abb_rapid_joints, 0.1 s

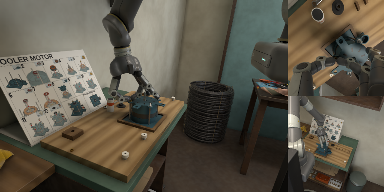R joints -31 53 -35 104 19 51 102, 557 0 116, -14 -12 -98, -71 -68 19, 3, tips 0 -14 158, 30 95 176, 0 12 161, -30 103 173. Torso joints 884. Camera 305 635 379, 28 -90 -34, -95 -32 6
MoveAbsJ [-31.1,53.2,-35.3,103.6,18.9,50.7,102.3], vmax, fine, tool0;
g_MoveTo 2.8;
Set_thumb [0.0,-14.3,157.6];
Set_index [30.3,95.0,176.0];
Set_middle [0.0,11.8,160.6];
Set_ring [-30.3,103.1,173.4];
Set_torso [884.3];

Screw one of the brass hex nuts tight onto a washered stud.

MoveAbsJ [-30.9,53.4,-35.2,103.3,18.7,51.1,102.1], vmax, fine, tool0;
g_MoveTo 5.1;
Set_thumb [0.0,-16.3,157.6];
Set_index [30.3,95.4,176.0];
Set_middle [0.0,13.8,160.6];
Set_ring [-30.3,104.5,173.1];
